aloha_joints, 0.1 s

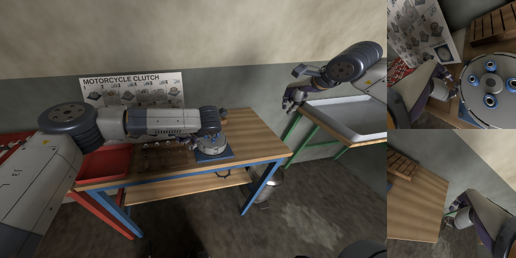R joints 133 82 -114 107 -101 76 -144, 515 -456 1023, 0 0 -100, 98 -21 0, 10, tips 15 29 124, 15 64 125, 6 44 74, -10 40 66, -21 39 60. L joints 94 0 -97 90 63 -103 121, 529 -69 875, 0 0 -100, -84 -55 0, 11, tips 15 -28 124, 16 -65 125, 6 -44 74, -10 -41 66, -21 -39 59. Torso joints 588. Base. Camera 133 -15 1308, 75 -13 -65, -18 -98 0
[1.637, -0.001, -1.696, 1.566, 1.092, -1.790, 2.113, 0.12, 0.015, -0.028, 0.124, 0.016, -0.065, 0.125, 0.006, -0.044, 0.074, -0.010, -0.041, 0.066, -0.021, -0.039, 0.059, 2.317, 1.435, -1.991, 1.860, -1.764, 1.322, -2.509, 0.10, 0.015, 0.029, 0.124, 0.015, 0.064, 0.125, 0.006, 0.044, 0.074, -0.010, 0.040, 0.066, -0.021, 0.039, 0.060, 0.588, 0.000, 0.000, 0.000]

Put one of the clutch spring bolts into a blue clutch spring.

[1.629, -0.002, -1.702, 1.564, 1.084, -1.786, 2.117, 0.11, 0.015, -0.028, 0.124, 0.015, -0.065, 0.125, 0.006, -0.043, 0.074, -0.010, -0.041, 0.066, -0.021, -0.039, 0.060, 2.317, 1.436, -1.991, 1.860, -1.764, 1.322, -2.510, 0.10, 0.015, 0.029, 0.124, 0.015, 0.064, 0.125, 0.006, 0.044, 0.074, -0.010, 0.040, 0.066, -0.021, 0.039, 0.060, 0.588, 0.000, 0.000, 0.000]
